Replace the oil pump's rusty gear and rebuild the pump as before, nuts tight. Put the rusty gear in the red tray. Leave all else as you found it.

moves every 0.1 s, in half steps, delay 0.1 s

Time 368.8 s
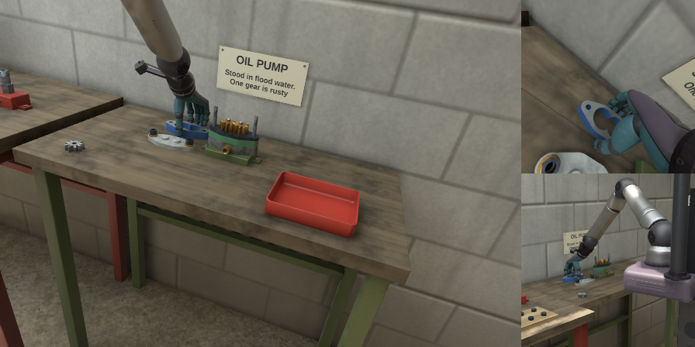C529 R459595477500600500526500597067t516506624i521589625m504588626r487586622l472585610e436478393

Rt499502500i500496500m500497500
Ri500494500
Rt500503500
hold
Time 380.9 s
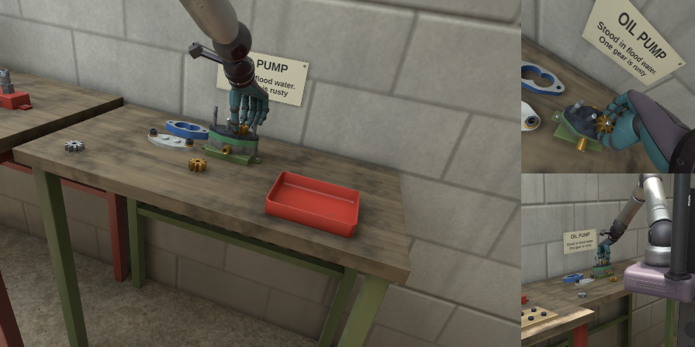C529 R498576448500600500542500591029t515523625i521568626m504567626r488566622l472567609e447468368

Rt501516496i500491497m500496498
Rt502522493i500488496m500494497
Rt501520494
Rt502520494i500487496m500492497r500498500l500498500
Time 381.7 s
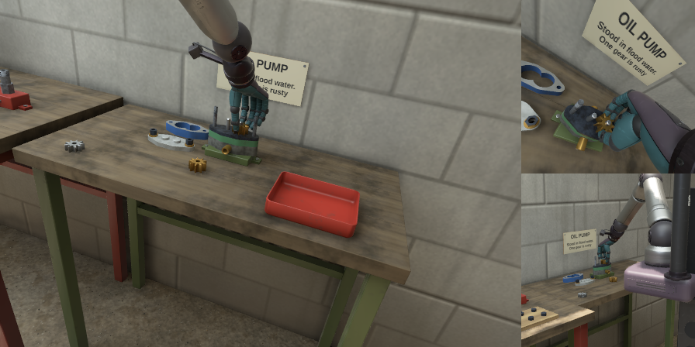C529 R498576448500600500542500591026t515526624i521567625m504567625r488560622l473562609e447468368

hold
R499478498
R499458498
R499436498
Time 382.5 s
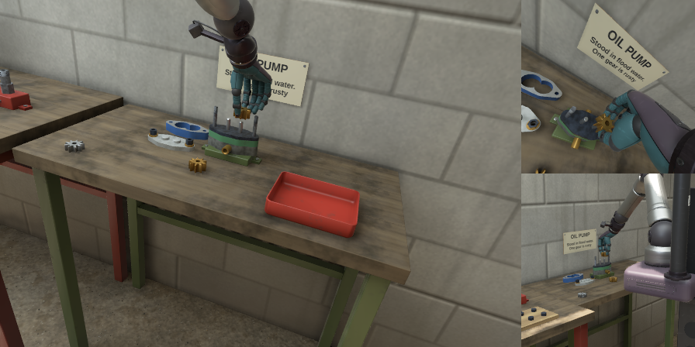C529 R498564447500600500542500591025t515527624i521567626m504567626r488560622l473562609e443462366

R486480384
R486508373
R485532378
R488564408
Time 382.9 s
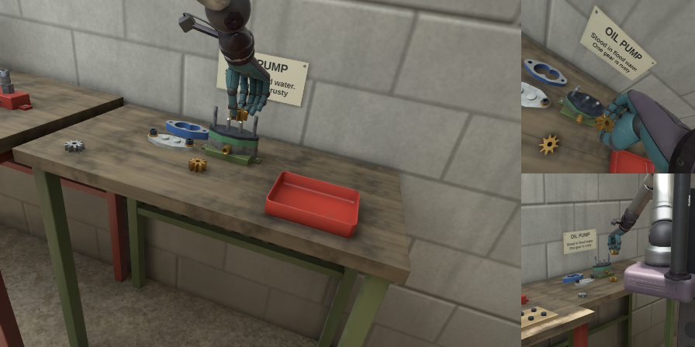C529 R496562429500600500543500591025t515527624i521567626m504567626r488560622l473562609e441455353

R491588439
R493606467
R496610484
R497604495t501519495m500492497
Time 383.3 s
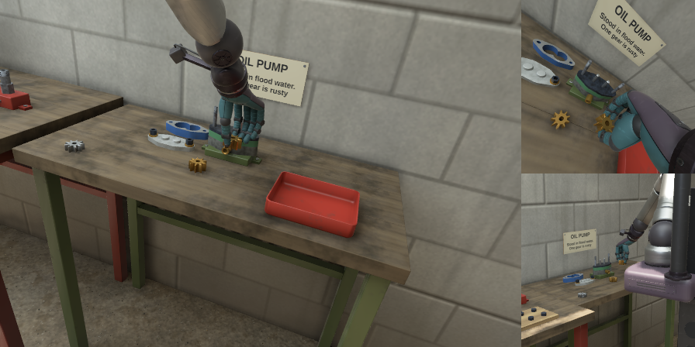C529 R495576419500600500542500591025t515527624i521567626m504567626r488560622l473562609e448460344

R497590499
R497572499
R497552499
R499530498
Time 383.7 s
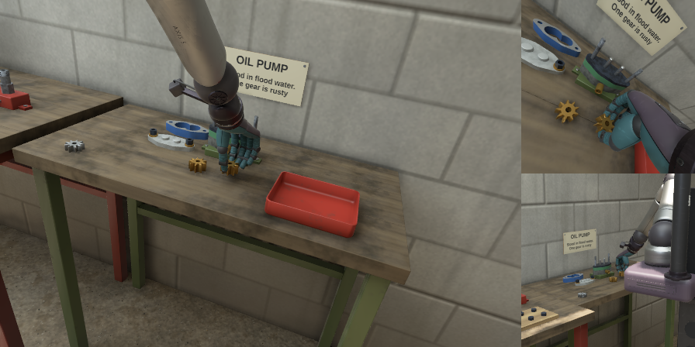C529 R494591419500600500542500591025t515526624i521566626m504566626r488560622l473562609e457470344

R499514498
hold
hold
hold
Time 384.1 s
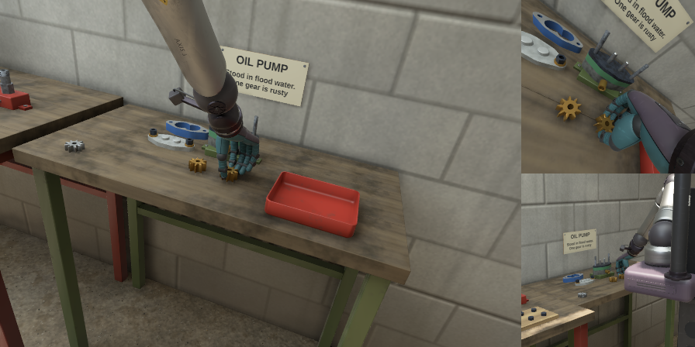C529 R495594419500600500542500591025t515526624i521566626m504566625r488560622l473562609e459474344

R497500499t500510498i500494499m500496499
R497502499t501500500i500499500m500499500
R497500499t500498500i500502500m500502500r500502500l500502500
R497496499t500496500i500504500m500504500r500505500l500505500
R498476497t500491500i500511500m500511500r500511500l501513500
R499448498t500478499i500524499m500521500r500525500l498525500
R499410498t500481499i500519499r500522500l499521500
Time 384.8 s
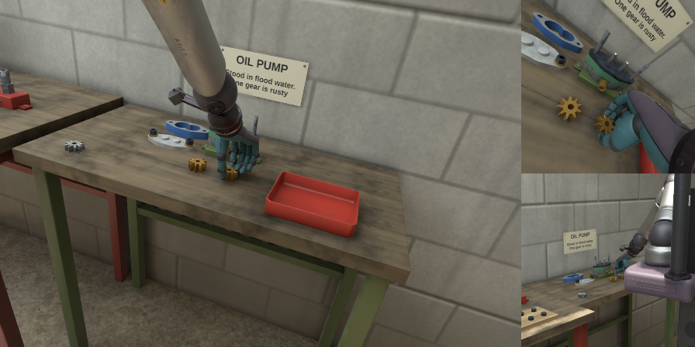C529 R494593419500600500542500591036t515521625i521571626m504571626r488565622l473568609e459473344

R497382499t500489499i500511499r500517500l501512499
R496364505t500498500e418410509
R496364518500496500500l501502500
R494388554500490500500
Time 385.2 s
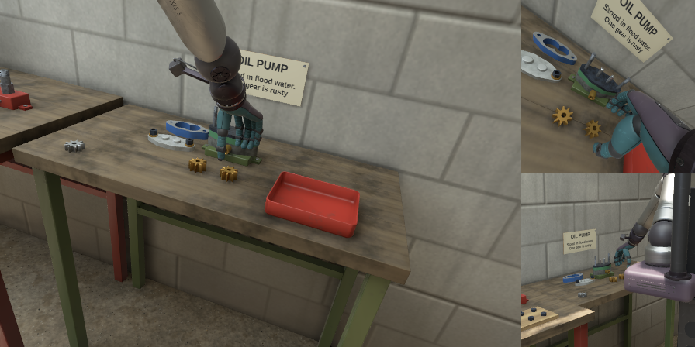C529 R495577419500600500542500591071t515504624i521590625m504589626r487589622l473588609e450462344

R493420591500484500500i500499500
R492454621500480500500l499502500
R492482633500478500500
R492518621500478500500l500501500
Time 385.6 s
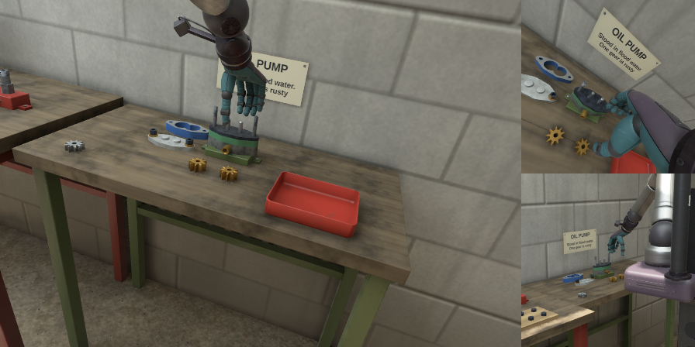C529 R494562431500600500536500593070t515504624i521589625m504589626r487589622l473590609e442456352

R491550599500482500500
R493578561
R496594530
R499588510
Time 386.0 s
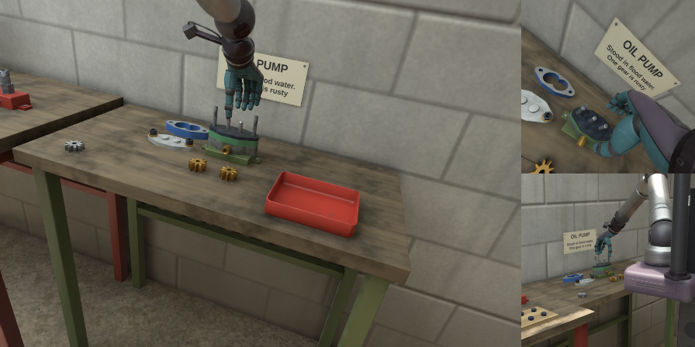C529 R493568448500600500526501597070t515504624i521589625m504589626r487589622l473591609e447465363

R498572501
R497546499
hold
hold
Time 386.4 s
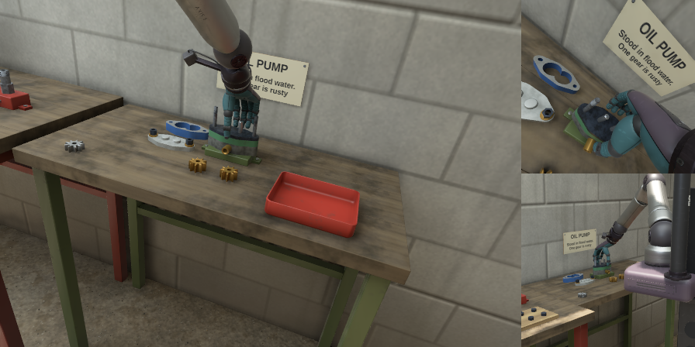C529 R493581450500600500525500597070t515504624i521589625m504589626r487589622l473591608e452472366

hold
hold
R499498498
Rt500506500i500494500m500495499r500496500l500494501
hold
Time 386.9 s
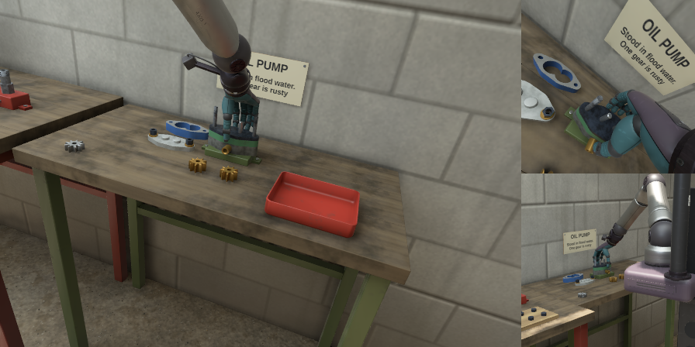C529 R493582450500600500525500597070t515504624i521589625m504589626r487589622l473591609e453473366

Rt500506500i500494500m500495500r500496500l500494500
Rt500505500i500495500m500495500r500496500l500496500
Rt500505500i500495500m500495500r500495500l500496500
Rt500504500i501500500m500495500r500495500l500495500
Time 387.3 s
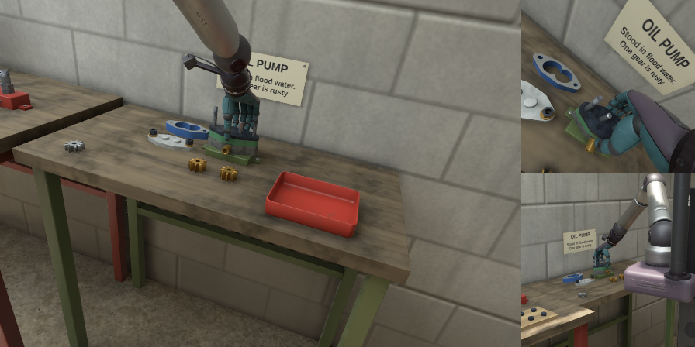C529 R493582450500600500525500597056t515511624i521583625m504582625r487584622l473583609e453473366

Rt500508500i500496500m500498500r500494500
Rt502528495i500485498m500494499l500498500
Rt504545486i499475495m500488497r500494499
Rt504549482i499472494m500486496r500493498
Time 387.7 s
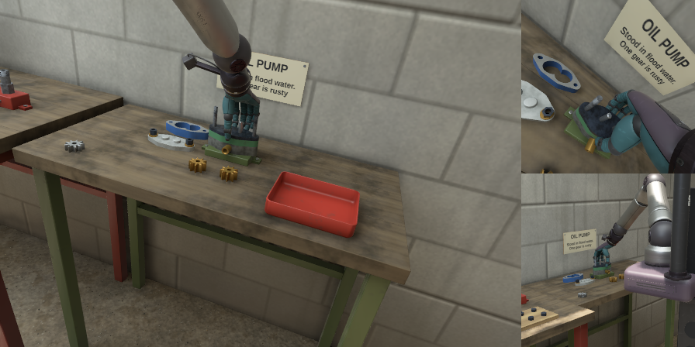C529 R493582450500600500525500597053t516514624i521582625m504581625r487580622l473579609e453473366

Rt504549481i499470493m500484496r501492498l500498500
Rm500483496l500497500
hold
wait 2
R499482498
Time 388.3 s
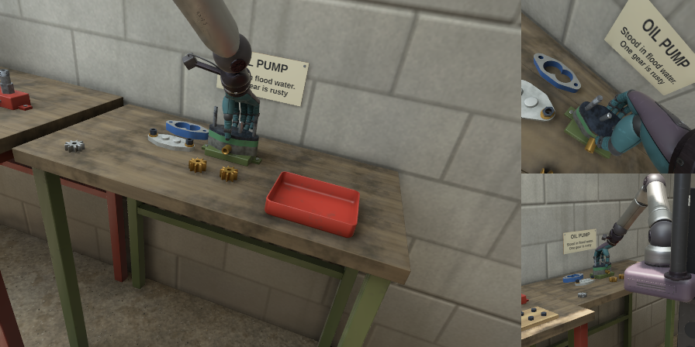C529 R493582450500600500525500597051t516515624i520581625m504581625r487579621l473576609e453473366

R499466498
R499446498
R499434498
R497426499
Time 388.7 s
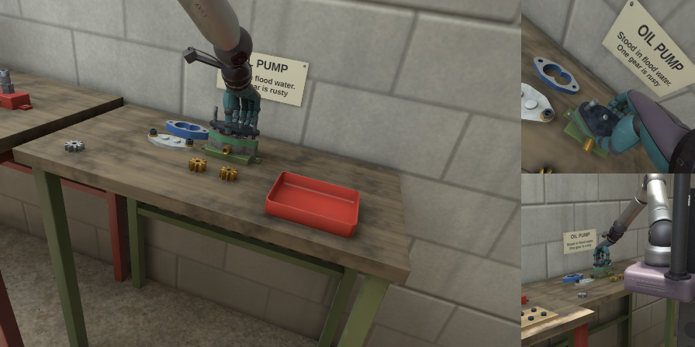C529 R493577450500600500525500597051t516515624i520581625m504581625r487579621l473576609e451471365

R497424499
R497426499
R496430500
R484442512
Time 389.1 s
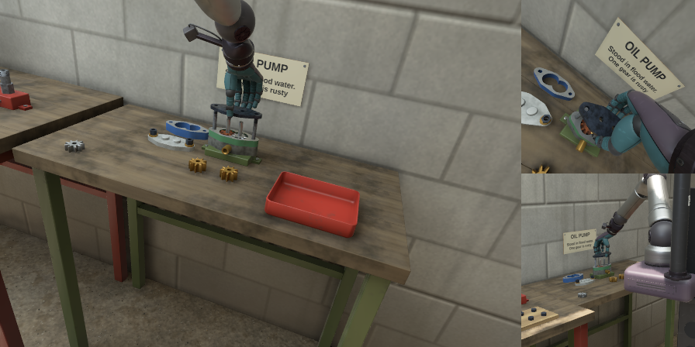C529 R493566450500600500525500597051t516515624i520581625m504581625r488579621l473576609e447465364

R465456524
R438472544
R415486561t502549480
R398492575
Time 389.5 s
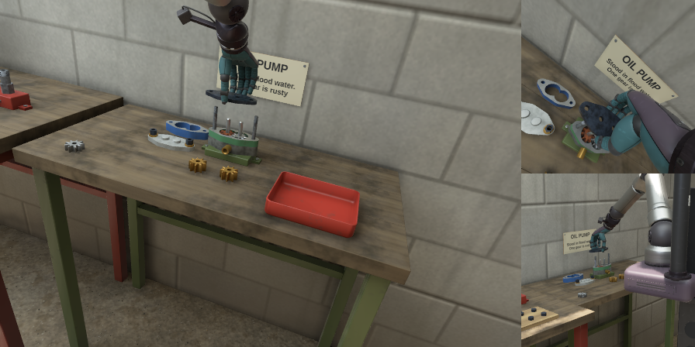C529 R488560454500600500525500597051t517515624i520581625m503581625r488579621l473576609e442461365

R392496581
R388496583
R391502579
R406526569
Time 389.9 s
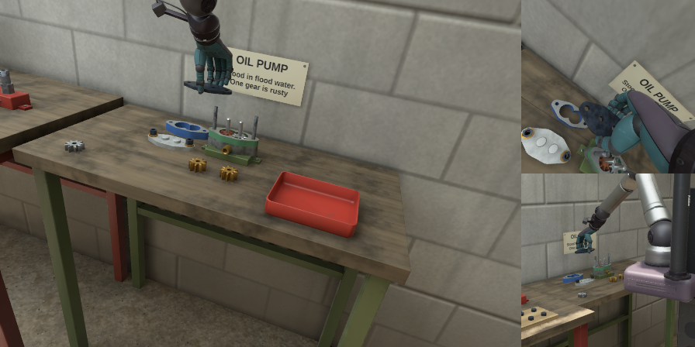C529 R471560468500600500526500597051t516515624i520581625m503581625r488579621l473576609e433459375

R425554554t501549481i501470493m501484496r500493500
R454582533
R477598515
R490606503
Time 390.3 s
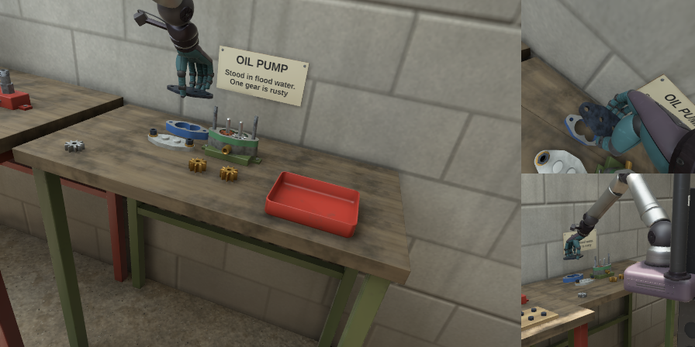C529 R460569477500600500525500597051t515515624i521581625m504581625r487579622l473576609e427461385

R495604498
R498586497
R499568498
R499548498
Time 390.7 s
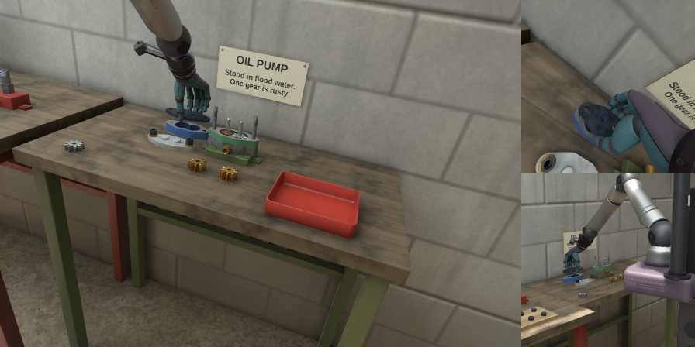C529 R459585477500600500525500597051t514515624i521581625m504581625r487580622l473576609e432471390

R499536498
R501522497
hold
hold
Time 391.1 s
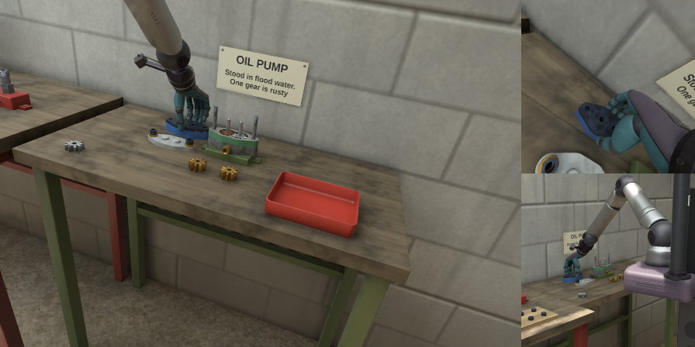C529 R459591477500600500526500597051t514515624i521581625m504581625r487580622l473576609e435475392

hold
R499500498t502538489i499477496m500487498r501494499
Rt500514498i500492499m500496499r500498500
Rt500499500i500501500m500501500r500501500l500501500
Rt500497500i500503500m500503500r500503500l500504500
Rt500496499i500505500m500505500r500505500l500506500
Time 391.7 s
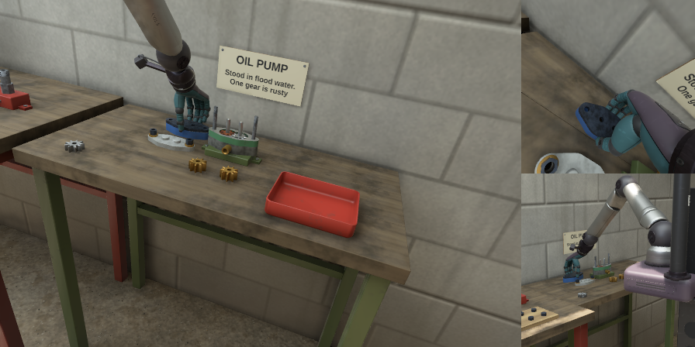C529 R459591477500600500526500597054t514513624i521582625m504582625r487580622l472576609e435476392

Rt500486499i500513500m500514500r500513499l501511500
Rt501489500i500510500m500510500r500508499l501509500
Rt501494500i500503500m500502500
R499496498t500501500i500496500m500496500r500499500l500504499
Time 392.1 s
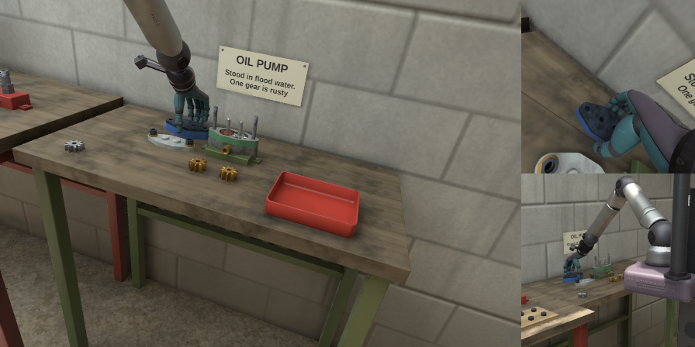C529 R459592477500600500525500597077t514502624i521593625m504593626r487591622l473588609e435476392

R499476498t500503500
R499452498
R499416498
R503390496
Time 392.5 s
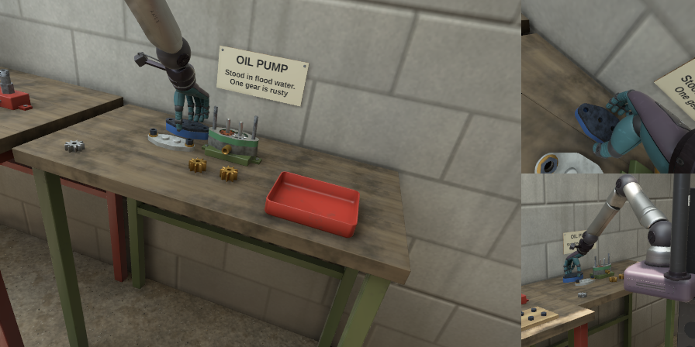C529 R459589477500600500525500597072t515503624i521590625m504590626r487590622l473591608e434474391

R516376484
R535380469t500501500
R563408449
R584440433
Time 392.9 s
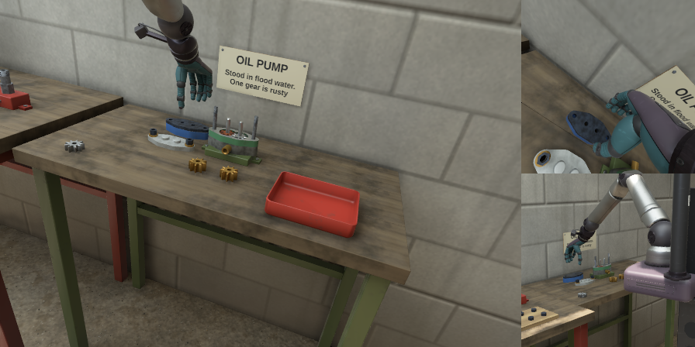C529 R461571475500600500526500597071t515504624i521590625m504590626r487590622l473591608e430464385

R600470421
R608486414
R610494413
R608502414e558516440
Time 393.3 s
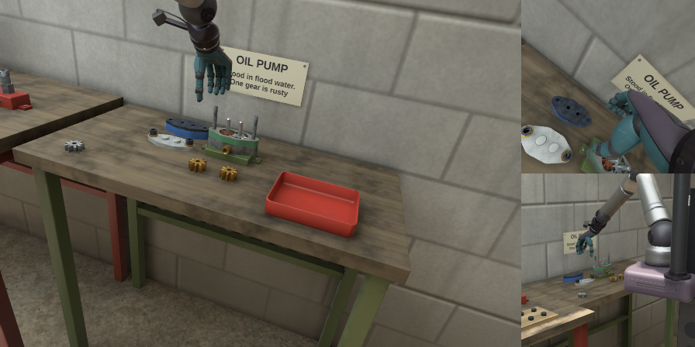C529 R476564464500600500526500597071t515504624i521590625m504590626r487590622l473591608e437461373

R588526428
R566556445
R537582468
R518594483
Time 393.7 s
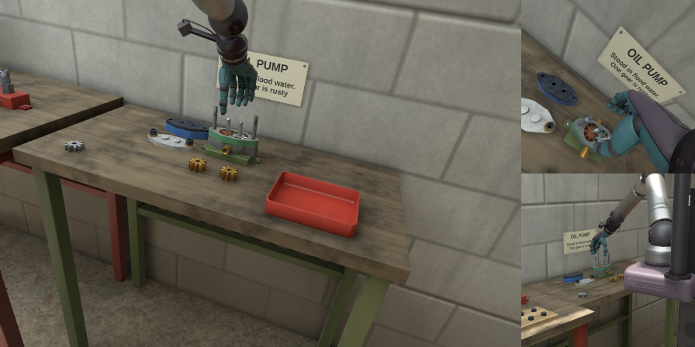C529 R491567452500600500525500597071t515504624i521590625m504590626r487590622l473591608e446464365

R505586493
R500570496
R499542498
hold
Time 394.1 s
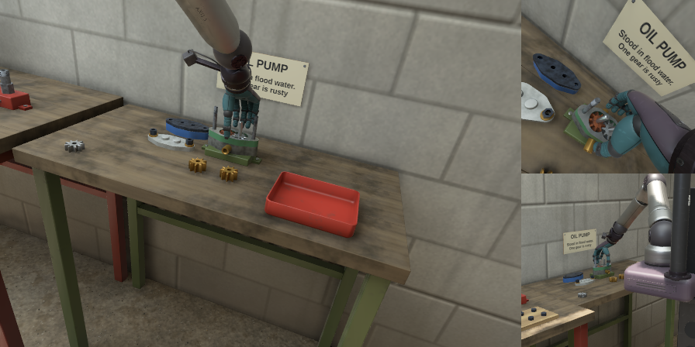C529 R493581450500600500525500597071t515504624i521590625m504590626r487590622l473591608e453473365

R497506499
hold
hold
hold
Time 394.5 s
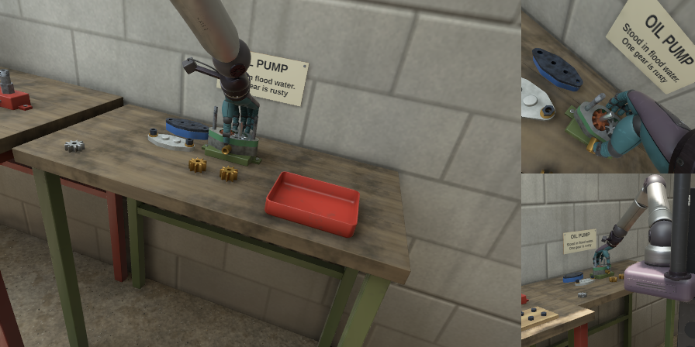C529 R493584450500600500525500597071t515504624i521590625m504590626r487590622l473591608e454475366

Rt500506500i500495500m500495500r500495500l500495501
hold
Rt500506500i500495500m500495500r500495500l500495500
Rt500505500i500495500m500495500r500495500l500496500
Rt500505500i500495500m500495500r500495500l500496500
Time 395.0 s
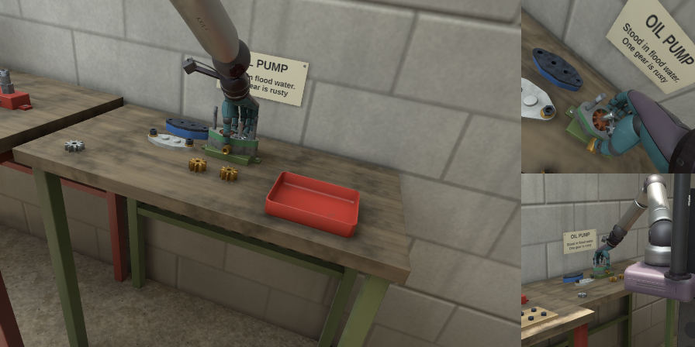C529 R493584450500600500525500597060t515510624i521585625m504585626r487585622l473586609e454475366

Rt500504500i500495500m500495500r500495500l500495500
Rt500508500m500498499r500495500
Rt502527495i499486498m500493498
Rt504545486i499477496m500488497r501494499
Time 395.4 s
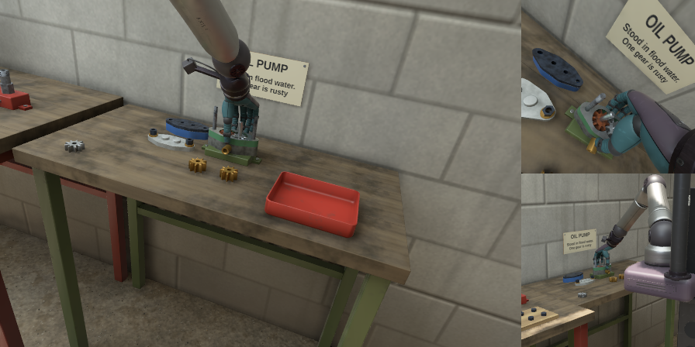C529 R493584450500600500525500597055t515512624i521582625m504581625r487579622l473580609e454475366

Rt505550482i499473495m500486497r501493499
Rt504550481i499471493m500484496l500498500
Rl500497500
Ri500470493m501483496
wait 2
